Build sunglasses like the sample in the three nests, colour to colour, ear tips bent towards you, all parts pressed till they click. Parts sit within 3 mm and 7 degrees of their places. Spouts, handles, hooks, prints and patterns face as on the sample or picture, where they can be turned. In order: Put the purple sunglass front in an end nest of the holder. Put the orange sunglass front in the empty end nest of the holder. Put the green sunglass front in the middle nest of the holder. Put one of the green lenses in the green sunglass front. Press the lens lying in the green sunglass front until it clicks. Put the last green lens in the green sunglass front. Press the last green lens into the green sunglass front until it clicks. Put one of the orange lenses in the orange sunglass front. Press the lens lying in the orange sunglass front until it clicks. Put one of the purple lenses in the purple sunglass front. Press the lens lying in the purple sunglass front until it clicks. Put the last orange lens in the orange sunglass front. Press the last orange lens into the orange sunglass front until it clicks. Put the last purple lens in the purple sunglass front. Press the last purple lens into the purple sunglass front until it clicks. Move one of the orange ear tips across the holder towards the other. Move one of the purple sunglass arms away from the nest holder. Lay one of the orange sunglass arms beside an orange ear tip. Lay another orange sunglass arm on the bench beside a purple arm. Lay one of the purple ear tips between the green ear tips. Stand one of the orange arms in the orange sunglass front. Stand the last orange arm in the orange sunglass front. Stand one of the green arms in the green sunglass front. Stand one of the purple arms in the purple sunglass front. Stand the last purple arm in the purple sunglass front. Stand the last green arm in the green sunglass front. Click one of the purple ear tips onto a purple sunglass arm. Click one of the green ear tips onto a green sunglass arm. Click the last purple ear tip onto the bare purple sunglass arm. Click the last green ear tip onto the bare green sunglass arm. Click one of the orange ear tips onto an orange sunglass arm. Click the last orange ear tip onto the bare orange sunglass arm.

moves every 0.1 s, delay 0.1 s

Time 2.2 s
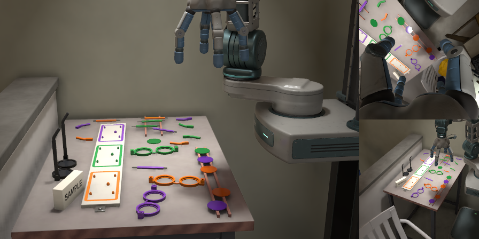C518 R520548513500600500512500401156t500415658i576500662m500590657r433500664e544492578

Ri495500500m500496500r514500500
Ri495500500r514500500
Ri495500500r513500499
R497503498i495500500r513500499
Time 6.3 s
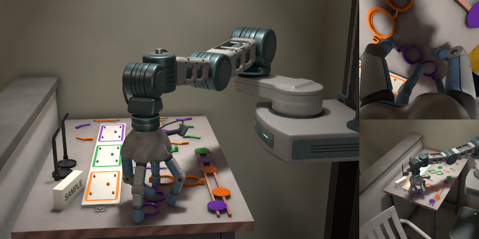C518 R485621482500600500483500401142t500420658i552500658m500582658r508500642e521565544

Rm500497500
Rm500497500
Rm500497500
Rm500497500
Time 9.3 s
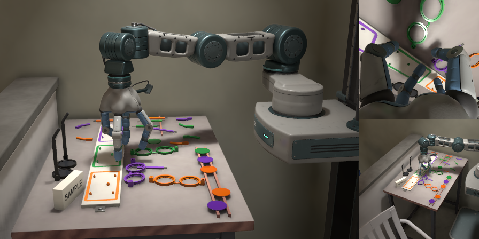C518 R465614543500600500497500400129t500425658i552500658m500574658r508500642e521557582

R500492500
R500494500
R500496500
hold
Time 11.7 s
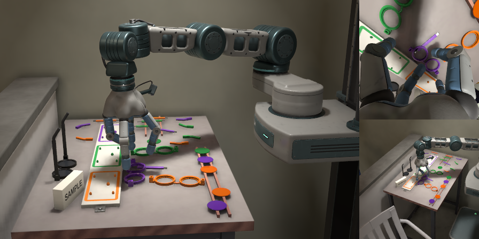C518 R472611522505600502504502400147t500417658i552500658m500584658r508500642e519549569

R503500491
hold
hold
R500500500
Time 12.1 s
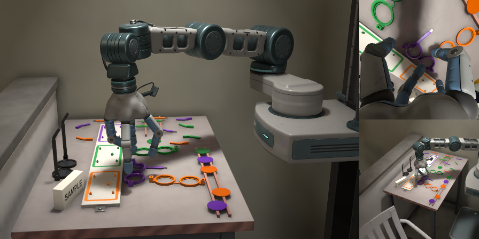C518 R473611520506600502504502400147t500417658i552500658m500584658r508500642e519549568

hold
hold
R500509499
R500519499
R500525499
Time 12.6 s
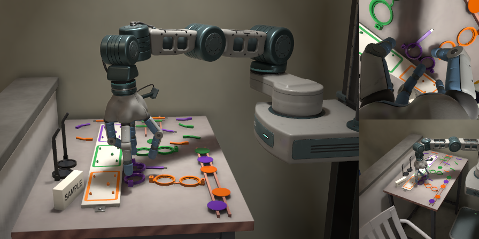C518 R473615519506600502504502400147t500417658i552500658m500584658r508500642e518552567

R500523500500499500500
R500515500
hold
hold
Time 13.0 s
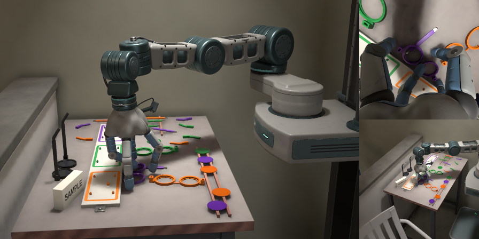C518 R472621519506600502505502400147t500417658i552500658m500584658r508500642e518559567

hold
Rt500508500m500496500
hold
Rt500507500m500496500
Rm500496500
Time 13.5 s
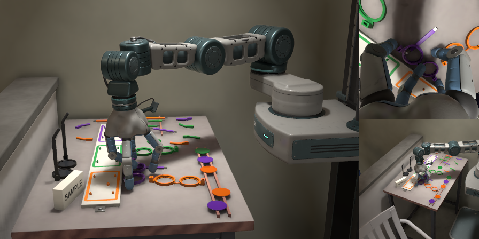C518 R473621519506600502505502400137t500424658i552500658m500580658r508500642e519559567

Rm500496500
Rm500496500
hold
Rm500496500
Rt500501500m500495500
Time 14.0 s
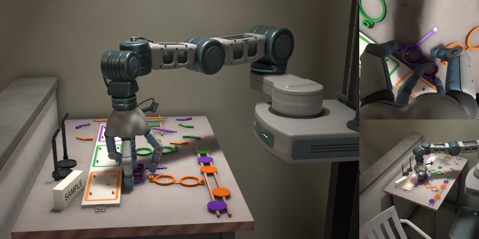C518 R473621519506600502505502400132t500425658i552500658m500576658r508500642e519559567

Rt500502500
Rm500495500
Rt500504500
Rt500505500
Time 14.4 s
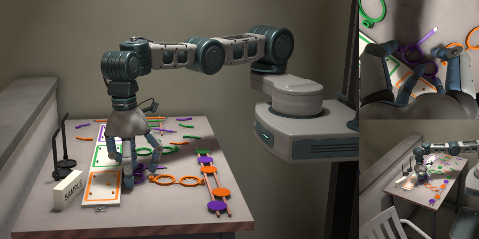C518 R473621519506600502505502400131t500425657i552500658m500575657r508500642e519559567

R499495502
R498486505
R495483516
R490487532
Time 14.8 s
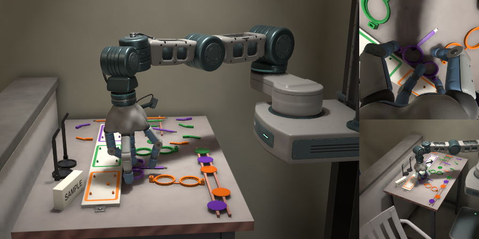C518 R472617522505600502505502400130t500426657i552500658m500576657r508500642e519555569

R485493546500499501500
R482496553
R481498556499499501500
R481498557499499501500
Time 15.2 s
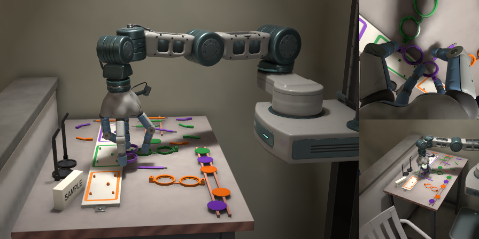C518 R465614542504600502506501400130t500426657i552500658m500576657r508500642e519555581

R481498558
R481497557500499501500
R481497557500499502500
R481498557
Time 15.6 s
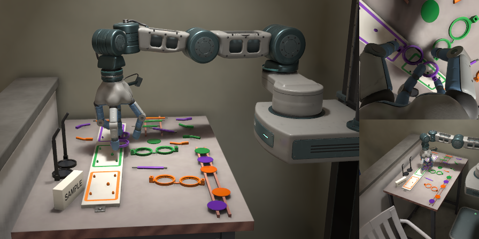C518 R457613566502600501508501400130t500426657i552500658m500576657r508500642e517556594

R482498555500500501500
R482498551499500501500
R486498542
R490498529500499501500
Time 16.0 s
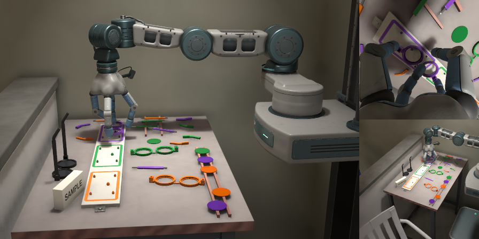C518 R450613588501600500508499400130t500426657i552500658m500576657r508500642e514556605

R494499517
R497499509
hold
R499500501
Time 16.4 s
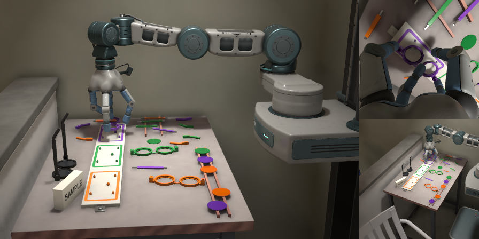C518 R448612593501600500509500400130t500426657i552500658m500576657r508500642e513556608

hold
hold
hold
hold
R500507501
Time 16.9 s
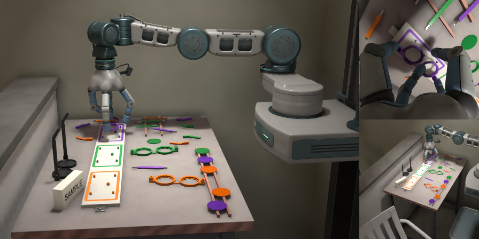C518 R448613593500600500509500400130t500426657i552500658m500576657r508500642e513556608

R501514501
R501515501
R500511500
R500508500500500501500
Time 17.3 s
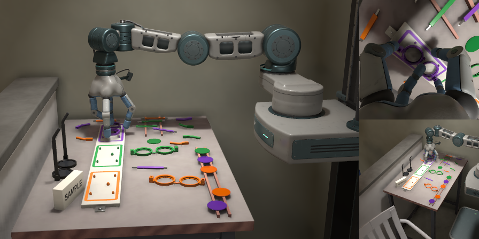C518 R448618593500600500509500400130t500426657i552500658m500576657r508500642e513561608

R500507500
R500504500
hold
hold
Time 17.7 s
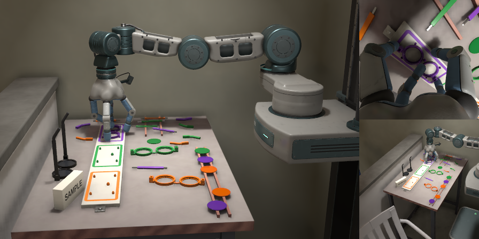C518 R448619593500600500509500400130t500426657i552500658m500576657r508500642e513563608

hold
Rt500490500m500504501
Rm500504500
Rt500489499m500505500
Rt500494500m500505500
Rt500499500
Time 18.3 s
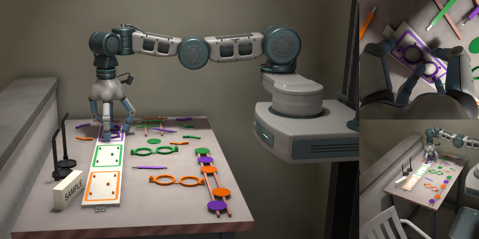C518 R448620593500600500509500400145t500415657i552500658m500580657r508500642e513564608

Rt500502501
hold
Rt500502500
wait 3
R503490495500498500500
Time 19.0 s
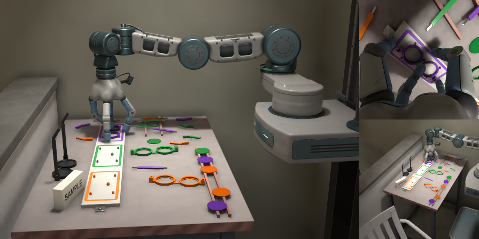C518 R448620593500600500509500400147t500417657i552500658m500583657r508500642e513564608

R508481487500494500500
R519482470500486500500
R528491456500480499500
R533496447500476499500e519494475
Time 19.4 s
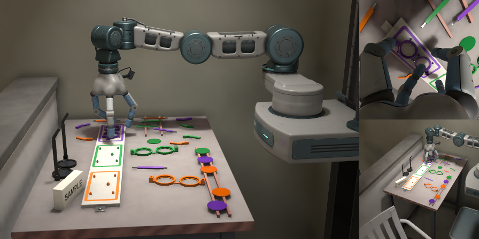C518 R453614585499600500522500403147t500417657i552500658m500583657r508500642e517558603

R534497445500475500500
R535497444500474500500
R534498444500474499500
R534498444499475499500
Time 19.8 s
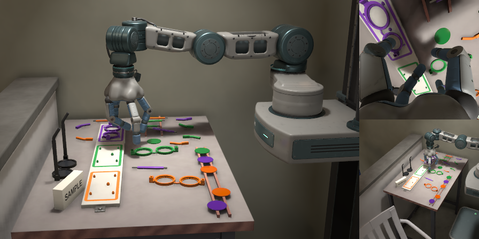C518 R467612562499600501555501417147t500417657i552500658m500583657r508500642e524557592

R535498444499475499500
R535498445500475499500
R534498444500474499500
R534497445500474499500
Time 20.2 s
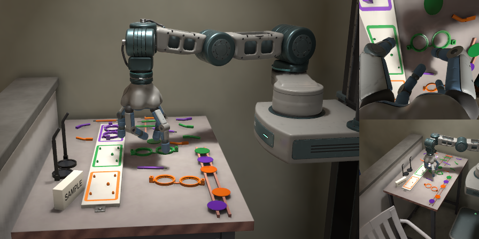C518 R481612539499600500581501442147t500417657i552500658m500583657r508500642e528556579

R534497445500475499500
R533498448500477499500
R529498453500479500500e505498472
R522498466499484500500e507499481
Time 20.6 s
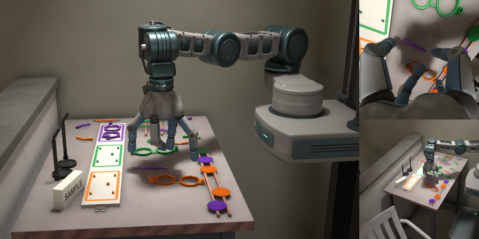C518 R495611517500600501596500473147t500417657i552500658m500583657r508500642e530554566

R514498478499490500500e504500488
R507499489499495500500
R503501494500497500500
R502500497
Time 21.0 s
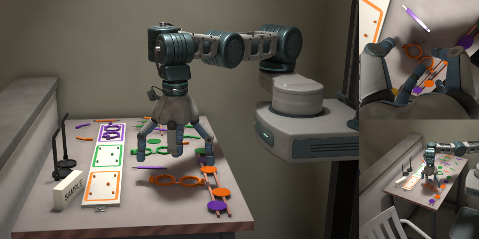C518 R501610508500600500599500487147t500417657i552500658m500583657r508500642e531554563

hold
hold
hold
hold
R500510500
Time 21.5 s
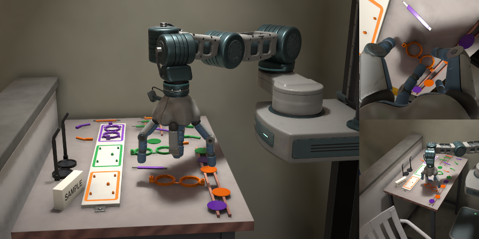C518 R501610508500600500599500488147t500417657i552500658m500583657r508500642e531554562

R500519501
R501524501
R501522501
R501515500
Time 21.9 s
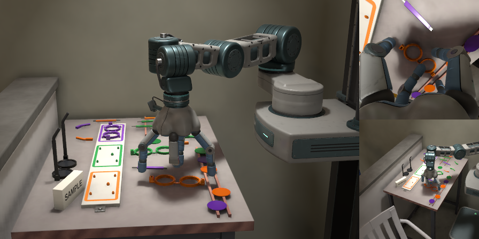C518 R501619508500600500599500488147t500417657i552500658m500583657r508500642e531562562

hold
hold
hold
Rt500509500m500495500
hold
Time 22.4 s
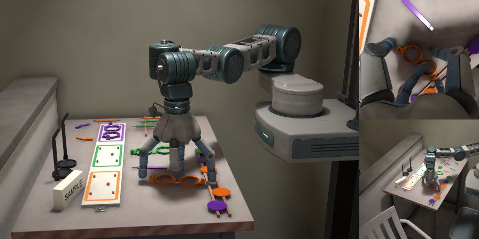C518 R501620508500600500599500488147t500417657i552500658m500583657r508500642e531564562

Rt500507500m500495500
Rm500495500
hold
hold
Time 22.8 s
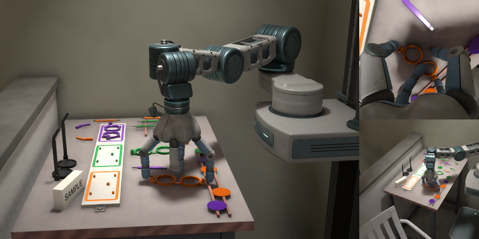C518 R501620508500600500599500488131t500425657i552500658m500576657r508500642e531564562

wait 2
Rt500500501m500497501
Rm500496501
Rt500501501m500495501
Rt500502501
Rt500503500
R499495500500501500500t500504499
R497486500500503500500t500504499m500497500
R489483499500509500500t500504499m500498500
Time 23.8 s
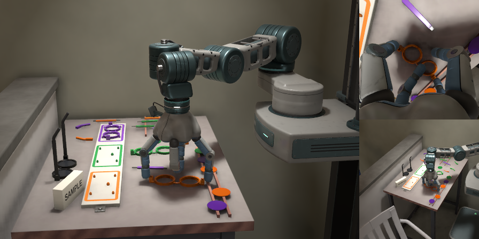C518 R501619508500600500599500487129t500426657i552500658m500574658r508500642e531562562

R479487497500517500500
R472493495500524499500
R468496494500528500500
R466497494500530501500
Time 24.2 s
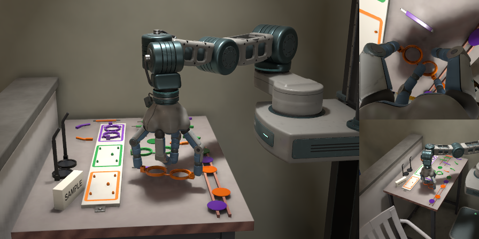C518 R492614506501600500592499461129t500427657i552500658m500576657r508500642e524557561

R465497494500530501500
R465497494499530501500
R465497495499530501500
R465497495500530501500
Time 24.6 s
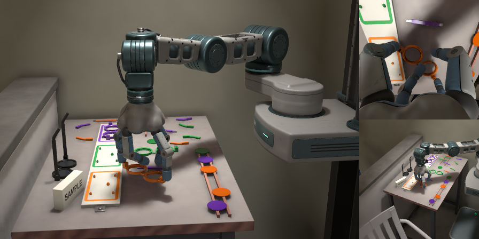C518 R478613504501600500567500426129t500427657i552500658m500576657r508500642e516556559

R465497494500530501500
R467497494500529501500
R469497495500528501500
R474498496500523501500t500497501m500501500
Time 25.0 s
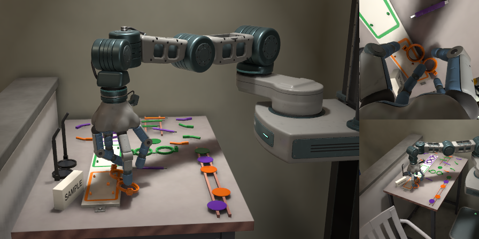C518 R464612502501600500531500405125t500429657i552500658m500573658r508500642e508554554

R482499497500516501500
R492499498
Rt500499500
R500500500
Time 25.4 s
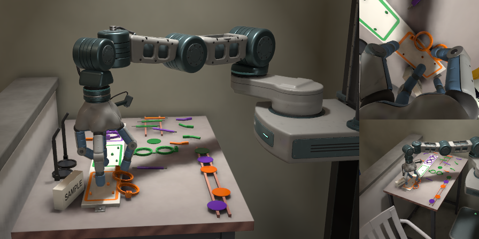C518 R457611501500600500512500401129t500426658i552500658m500574658r508500642e505555552

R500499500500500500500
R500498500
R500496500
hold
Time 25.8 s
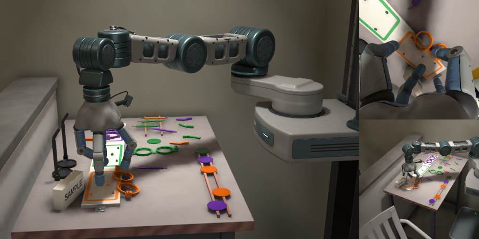C518 R457611501500600500512500401129t500426657i552500658m500574658r508500642e505554552

hold
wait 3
Rt500492500m500505500
hold
Rt500492500
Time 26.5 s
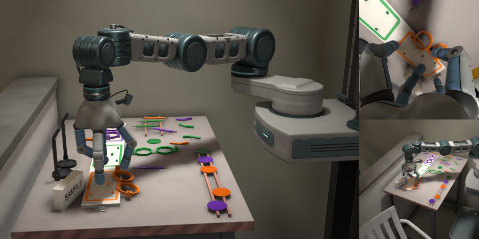C518 R457610501500600500512500401135t500422658i552500658m500576658r508500642e505554552

Rt500495500m500504500
Rm500504500
Rm500504500
Rm500504500
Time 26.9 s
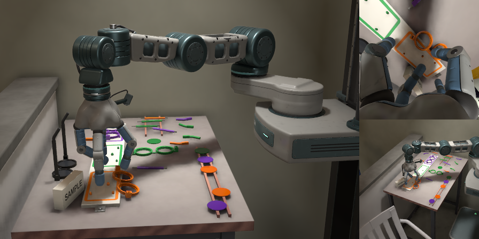C518 R457610501500600500512500401147t500415658i552500658m500581658r508500642e505554552

Rm500504500
hold
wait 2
Re504499499
hold
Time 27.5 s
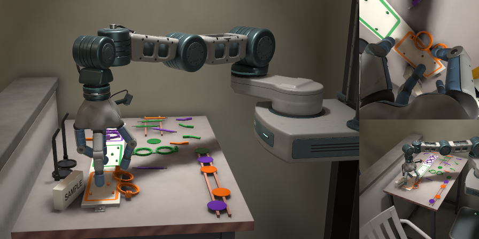C518 R457610501500600500512500401152t500415658i552500658m500586658r508500642e506554552

Re508499496
Re507495495
hold
hold
